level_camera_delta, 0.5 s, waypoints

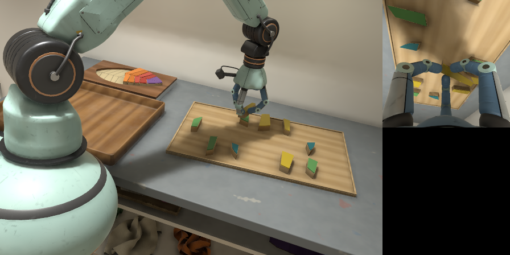R 210 506 960, 0 100 -2, 49 2 87, 19, tips 0 -18 132, 16 8 133, -15 8 133. Base. Camera 600, 5 51 86, 100 -10 0

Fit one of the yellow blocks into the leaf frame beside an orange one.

R346500629500506502485t500502499i493497496m507499496 B500500500
